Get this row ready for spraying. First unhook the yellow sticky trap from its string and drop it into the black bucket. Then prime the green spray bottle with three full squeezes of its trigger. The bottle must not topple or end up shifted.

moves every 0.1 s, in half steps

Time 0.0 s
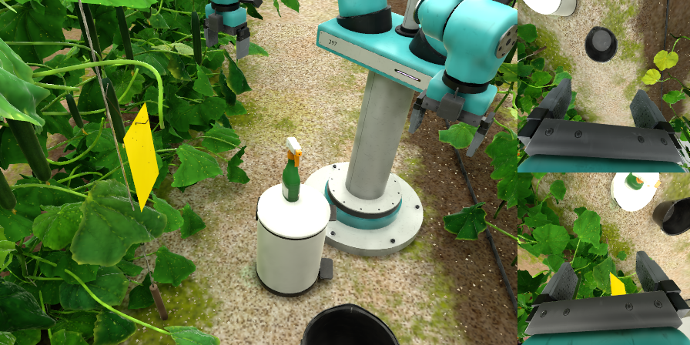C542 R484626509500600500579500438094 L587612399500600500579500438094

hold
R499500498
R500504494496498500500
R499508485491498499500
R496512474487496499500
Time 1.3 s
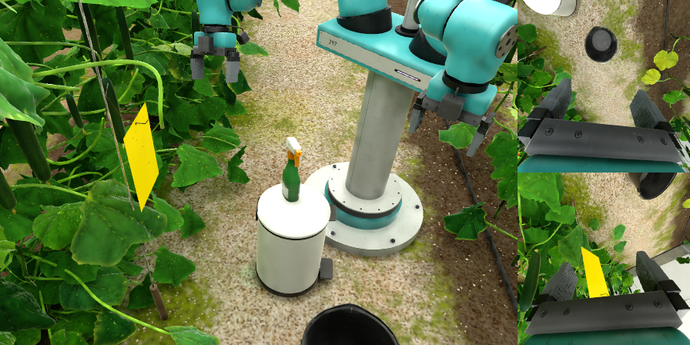C542 R476635483496589454586480453094 L587612399500600500579500438094

R458508441459498520500
R453504445460500524500
R452502452463502525500
R450498459466504528500
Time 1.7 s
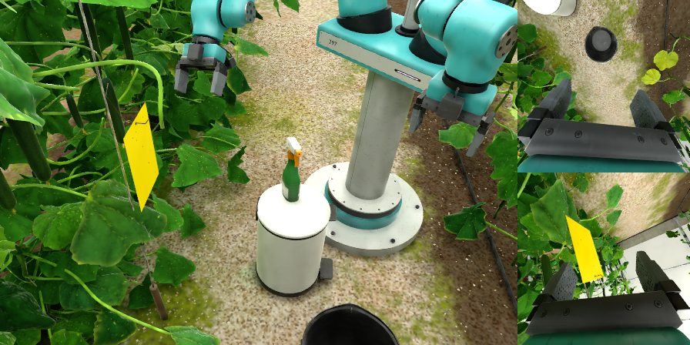C542 R466636472483570431590482459094 L587612399500600500579500438094

R452496469470506527500
R454496475474508527500
R458494486478508526500
R464494490481508522500
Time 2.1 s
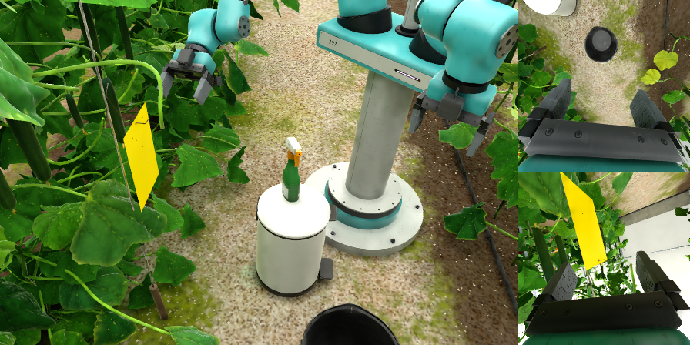C542 R457635467468552421590491458094 L587612399500600500579500438094

R468494495486508518500
R477498496489506515500
R482498498492506512500
R489498500
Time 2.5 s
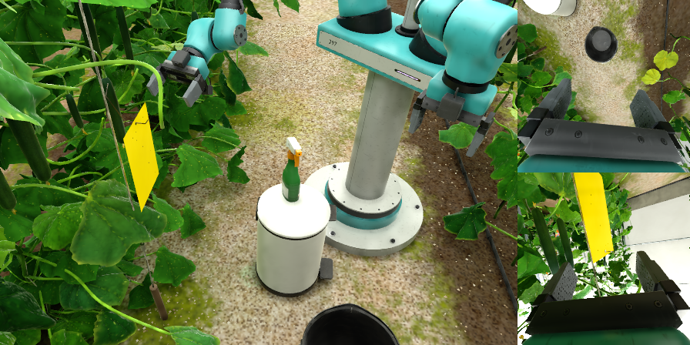C542 R451634466457538418589499453094 L587612399500600500579500438094

R496498500499502503500
hold
hold
hold
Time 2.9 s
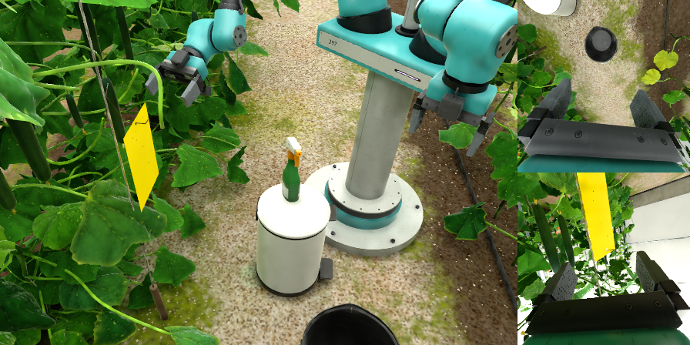C542 R450634466456538418588500453094 L587612399500600500579500438094

R494510483500498500491
R484518465500498500479
R478526453
R473526446500500500478
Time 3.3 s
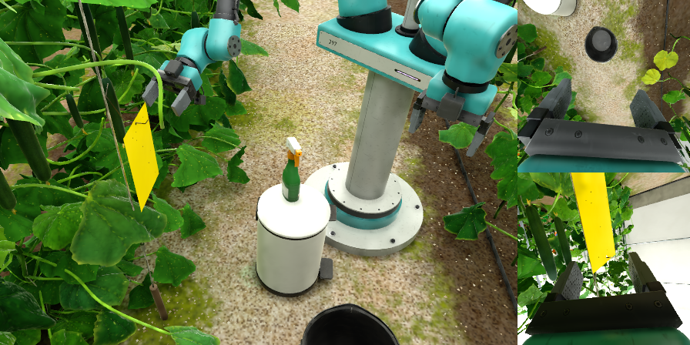C542 R446638458457538418589500454069 L587612399500600500579500438094

R473526448
R478522455500500500488
R482518464
R485514472
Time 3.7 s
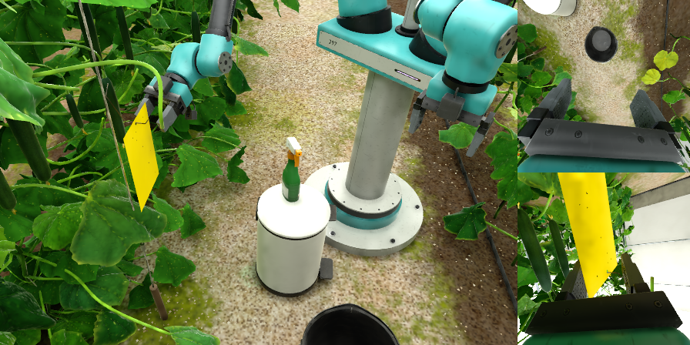C542 R441643448457538418589500454053 L587612399500600500579500438094

R492506484
hold
hold
R500500500500500500460
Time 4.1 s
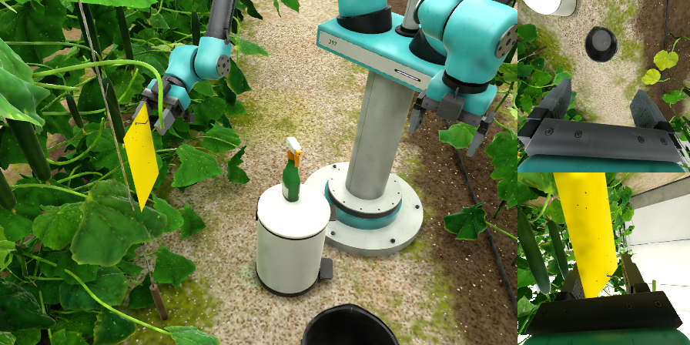C542 R441643447457538418589500454052 L587612399500600500579500438094

R500500500500500500460
R500500500500500500460
R500500500500500500461
hold
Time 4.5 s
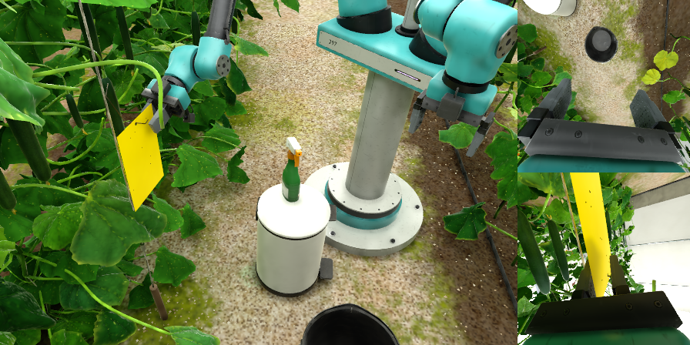C542 R441643447457538418589500454017 L587612399500600500579500438094

hold
hold
hold
hold
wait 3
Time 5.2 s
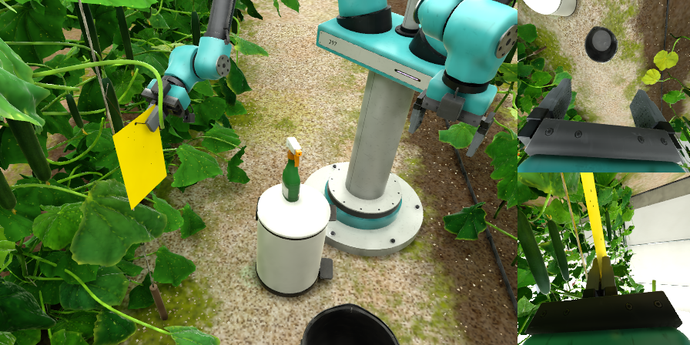C542 R441643447457538418589500454001 L587612399500600500579500438094

R506498500498500490500
R513494499498500477500
R517492500497500469500
R521492498495500465500
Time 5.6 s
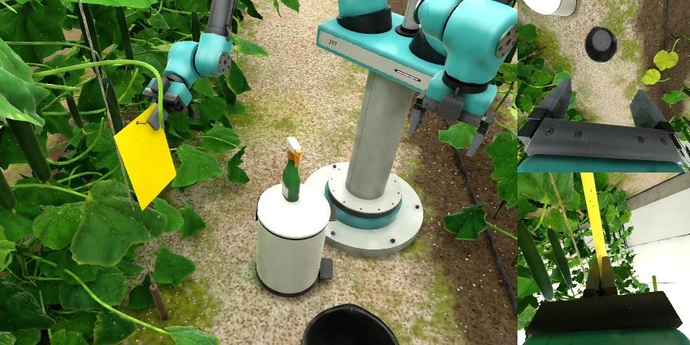C542 R442642447461541417588490454001 L587612399500600500579500438094

R525496497496500463500
R523494498496500463500
R520492497495500465500
R518492497496498472500
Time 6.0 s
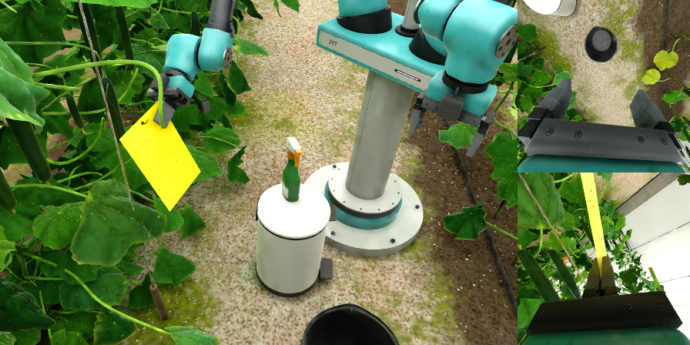C542 R448641446474547416581462454001 L587612399500600500579500438094

R516490498497498480500
R513488499498500488500
R512486498498500494500
R510484498
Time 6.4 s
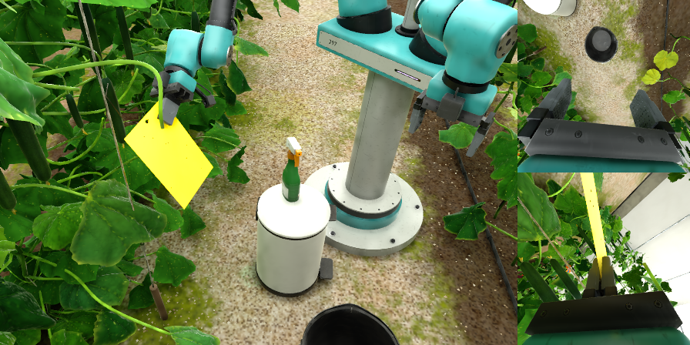C542 R451638446480548415576453456001 L587612399500600500579500438094

R513484499501500504500
R517488500501500508500
R533496502501498508500
R550508507500496506500
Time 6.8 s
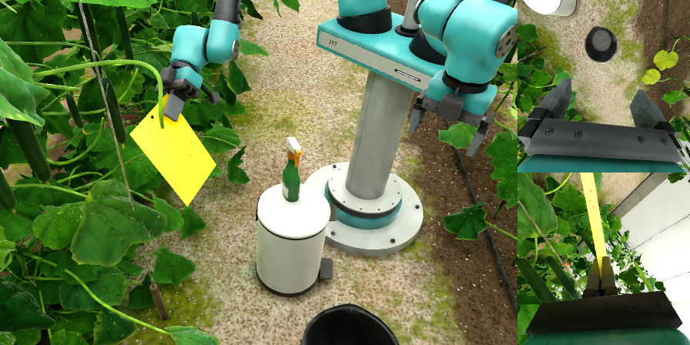C542 R455636446478548415578456456001 L587612399500600500579500438094

R577516511499492509500
R593522513498490511500
R605526511498490511500
R605532506500490511500
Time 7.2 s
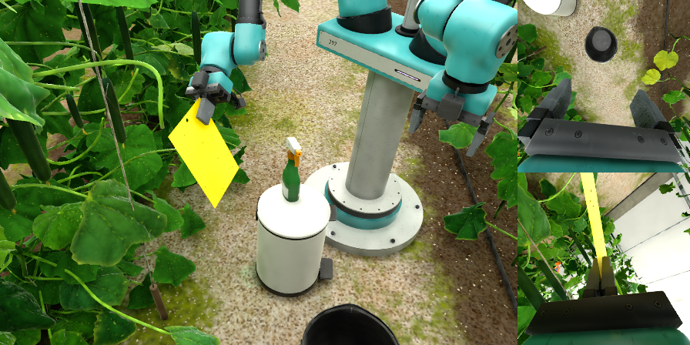C542 R471640448480545413584462461001 L587612399500600500579500438094

R604538496501488513500
R600544483499488513500
R593550468499488513500
R587554458499486513500
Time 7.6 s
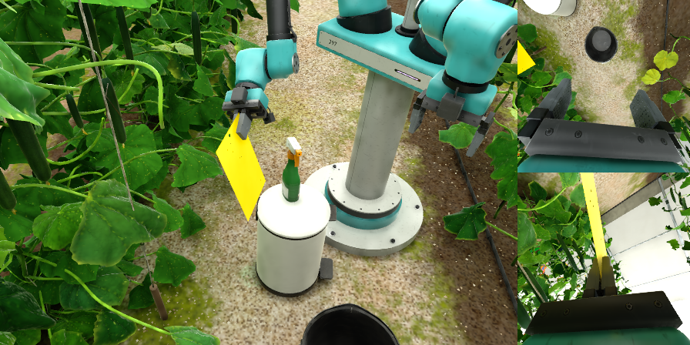C542 R496650445483543411591471469001 L587612399500600500579500438094

R577558449499488513500
R575560443499488513500
R572560442499488513500
R574560441499490513500
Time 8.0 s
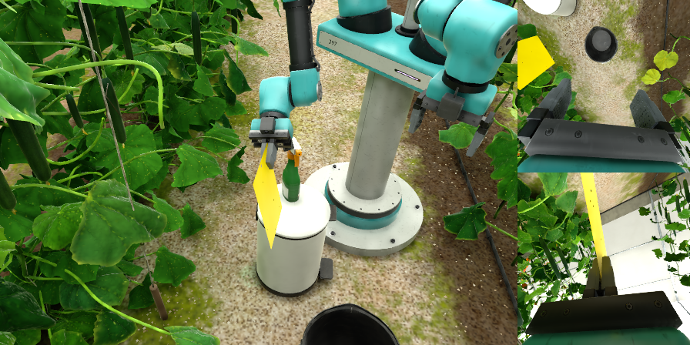C542 R510661434487541410595479477001 L587612399500600500579500438094

R573558446498490511500
R574558448499490509500
R576560447499492509500
R579558448499494509500
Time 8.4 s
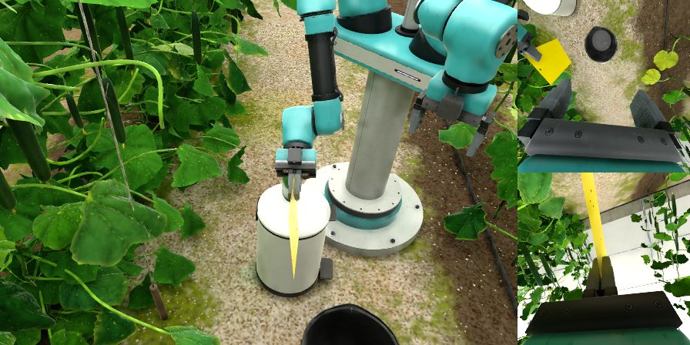C542 R528675421490539409598488485001 L587612399500600500579500438094

R579558450499494509500
R582558451498492507500
R580556452498494507500
R580556452498494507500
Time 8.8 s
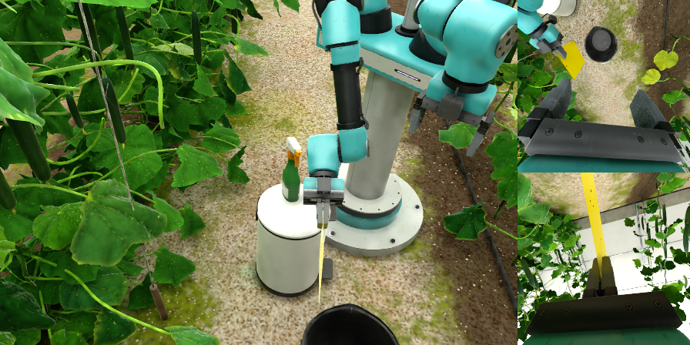C542 R545688409493538408599494489001 L587612399500600500579500438094

R580558452500494506500
R577558455500494506500
R573564457500496506500
R561572464500496504500
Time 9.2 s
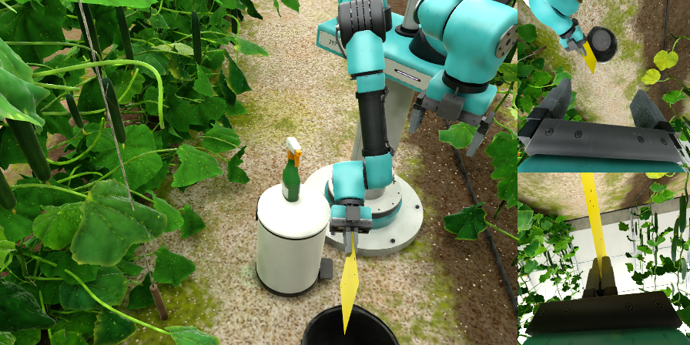C542 R562701399494538408600499493001 L587612399500600500579500438094

R545576472
R533576479
R520566486
R512548491
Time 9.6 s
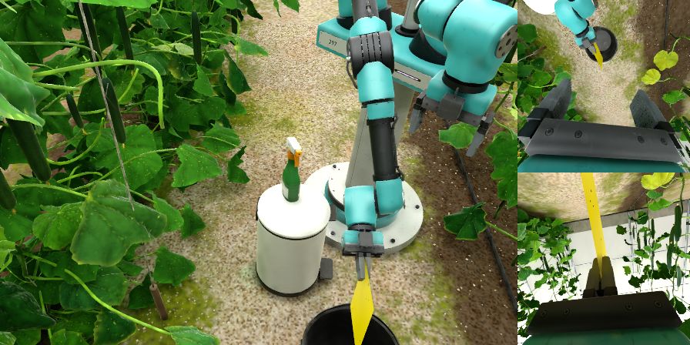C542 R570717394495538407600500495001 L587612399500600500579500438094

R505524496
hold
hold
hold
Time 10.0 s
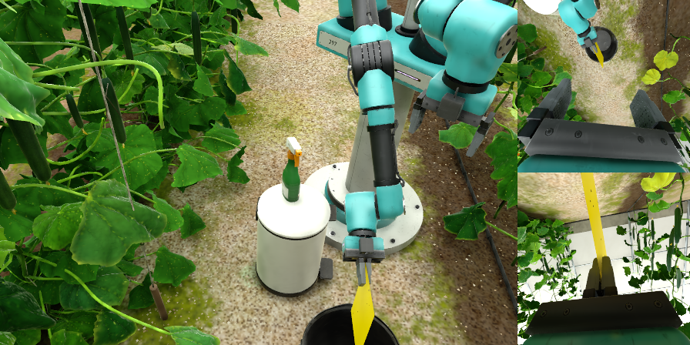C542 R570720393495538407600499495001 L587612399500600500579500438094

R498500501500500500523
hold
hold
hold
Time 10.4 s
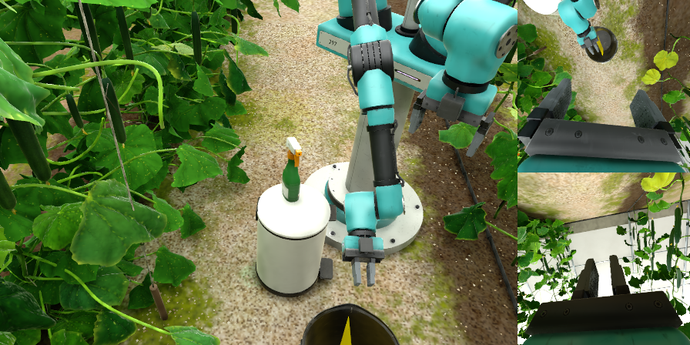C542 R570720393495538407600499495024 L587612399500600500579500438094

hold
hold
hold
hold
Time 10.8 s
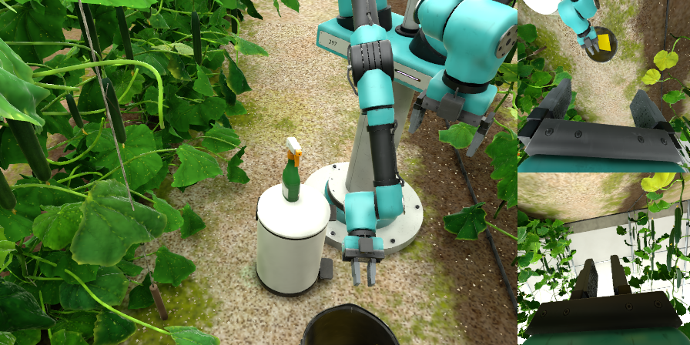C542 R570720393495538407600499495024 L587612399500600500579500438094

hold
hold
hold
R499498524501508502505
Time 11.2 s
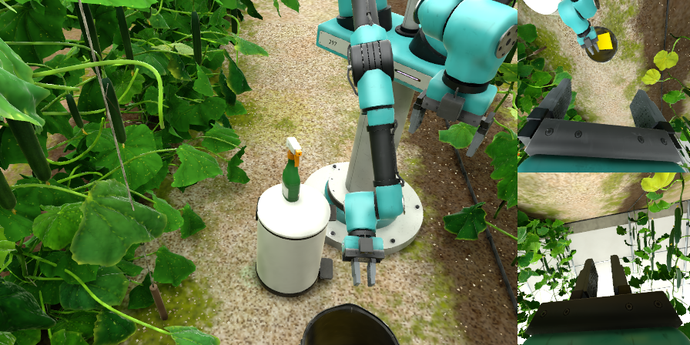C542 R570720393495538407600499495024 L587612399500600500579500438094

R498492550503516501515
R495486575504524499500
R492484595504530499511
R492482606504534500500
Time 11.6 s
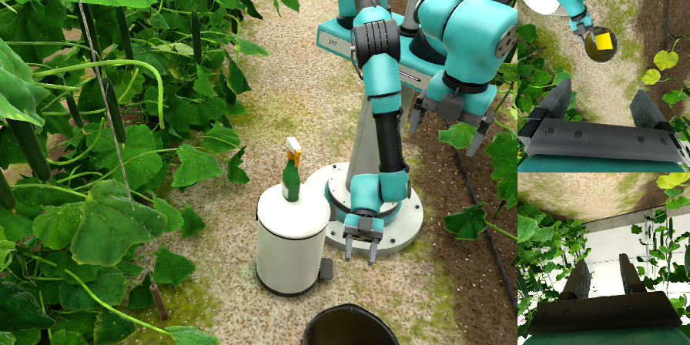C542 R569717412478540411597500476048 L587612399500600500579500438094

R491482611506536500511
R493482610506536500500
R492482606504534499511
R491482611504534499500
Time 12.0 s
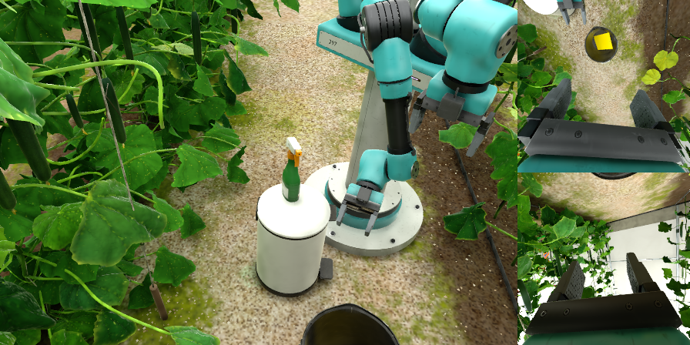C542 R568713435457543421588500452068 L587612399500600500579500438094

R491484611506536500511
R489482611504536500500
R487484610504534500500
R482484610506534500500
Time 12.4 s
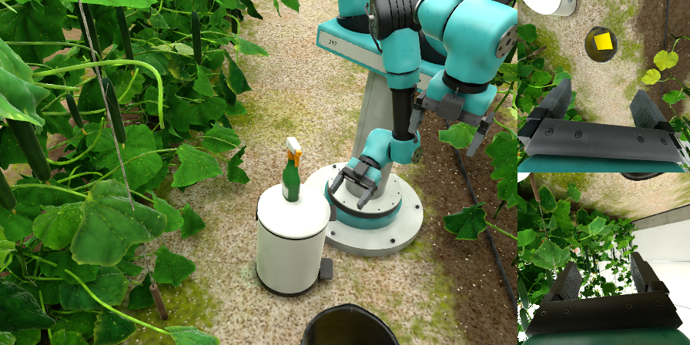C542 R566709459439546436573503432078 L587612399500600500579500438094

R479484611506536500516
R474484611504534499500
R469484608504534499500
R465484608504534500500
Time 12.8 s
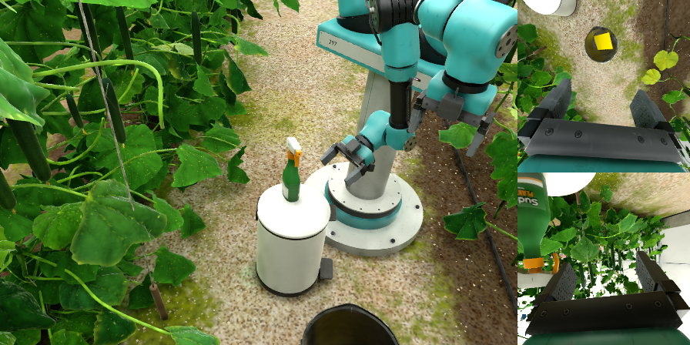C542 R560706483426549455554505416094 L587612399500600500579500438094

R463484609504532500500
R462486602504532500500
R466488595504530500500
R473490575504522499500
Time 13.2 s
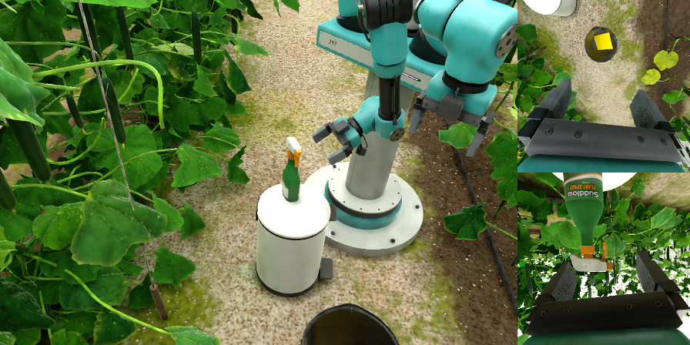C542 R554703502418550471537507407094 L587612399500600500579500438094

R481492550502516499500
R490496525
hold
hold
R500500500
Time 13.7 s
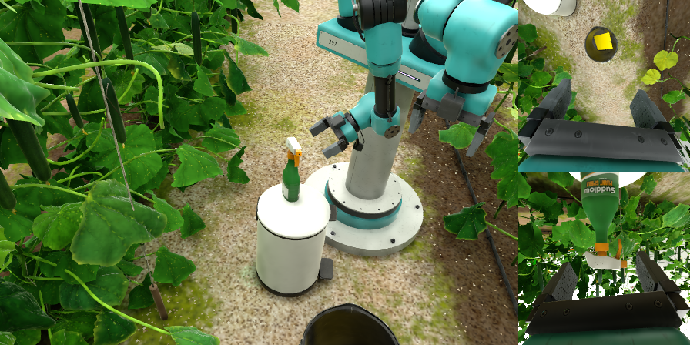C542 R551702509417550477531508405094 L587612399500600500579500438094

R498500501
R484506498498502501500
R469512493496504501500
R460514490496504501500
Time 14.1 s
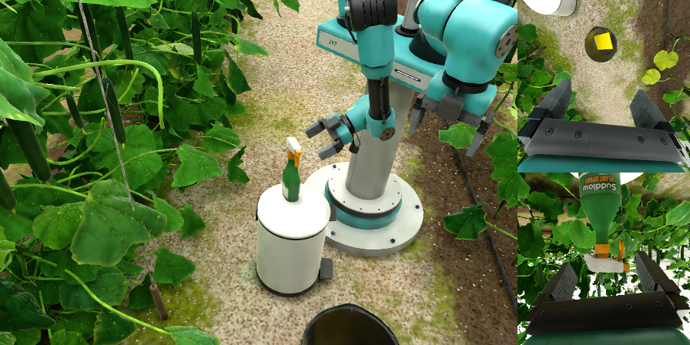C542 R548703509416550478529507405094 L587612399500600500579500438094

R460514490496504501500
R465514492496504500500
R472510494496502500500
R484504498
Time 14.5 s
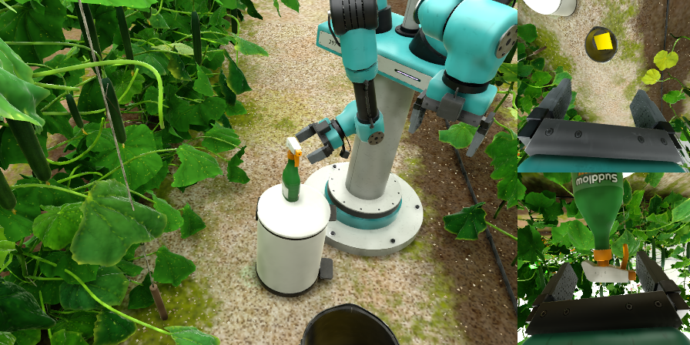C542 R540706507415549478527504404094 L587612399500600500579500438094

R496502500
hold
hold
R487506494
R473514491498500501500
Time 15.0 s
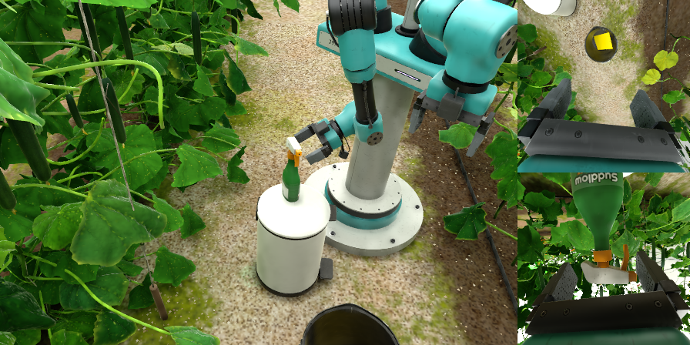C542 R539707506415549478527504404094 L587612399500600500579500438094

R464518490
R464518490
R466516490
R474514493
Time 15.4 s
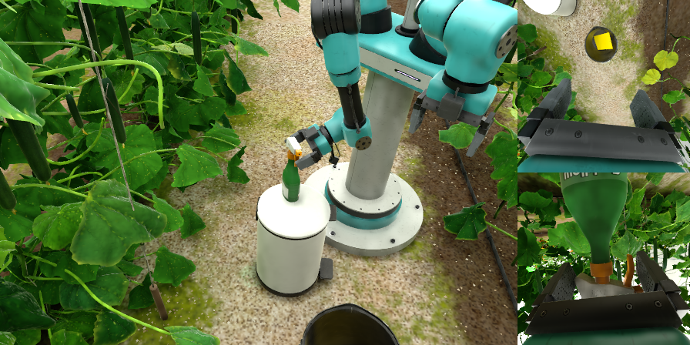C542 R532710505415548478527503404094 L587612399500600500579500438094

R486508497
hold
hold
R500498500500500500497
hold
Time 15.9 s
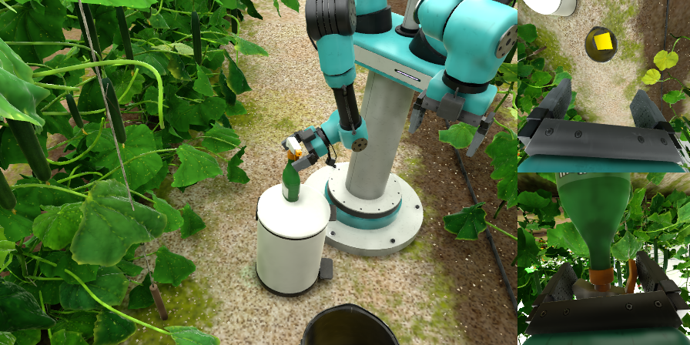C542 R529711504415548478527503404093 L587612399500600500579500438094

R500500500501500502488
R500502504503500503500
R498504507507500502490
R497504508507500502490
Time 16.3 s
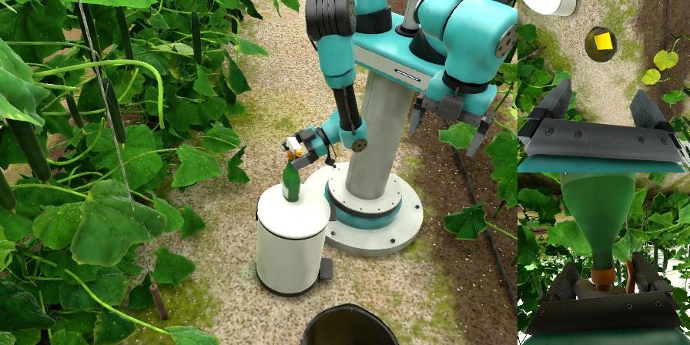C542 R529712505415548479527506404081 L587612399500600500579500438094

R498502505504500500490
R500502504504500500490
R499502503503500501490
hold
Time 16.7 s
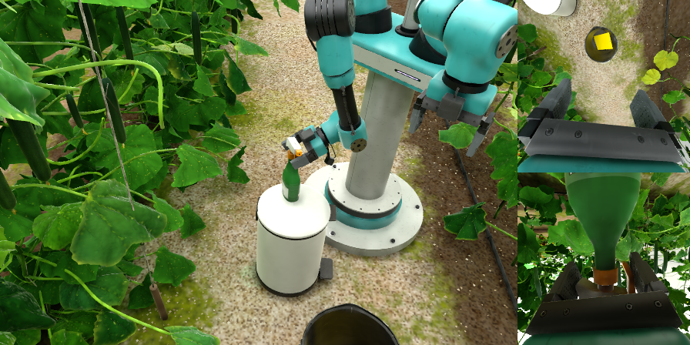C542 R529712505414548480527508404077 L587612399500600500579500438094

R500502500
R500502500502500499510
R501502497499500498500
R502500493495500498500
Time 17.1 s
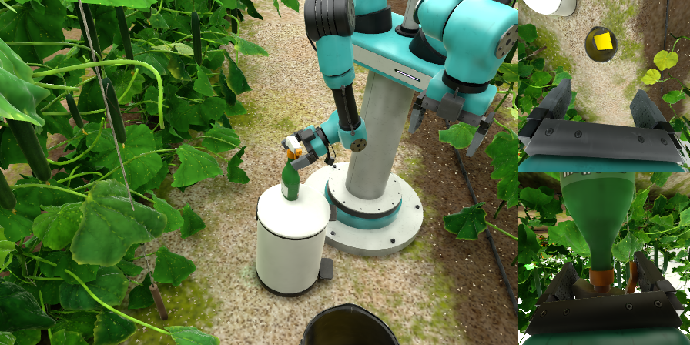C542 R529712505415548480527507404088 L587612399500600500579500438094

R501498491493500498500
R502498493
R501498497497500499500
hold
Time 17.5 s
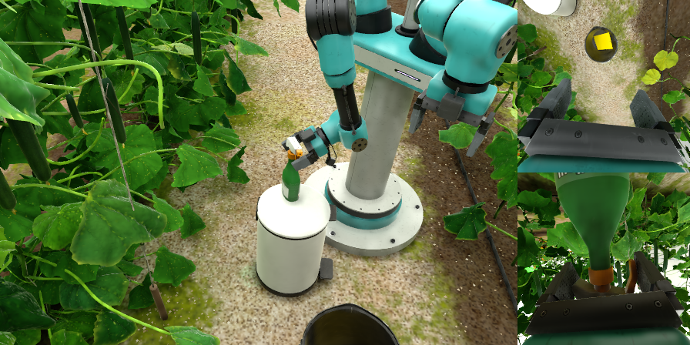C542 R529711504415548478527503404087 L587612399500600500579500438094

R500500500
hold
R500500500501500502494
R499502503503500501500
R498504505507500502490
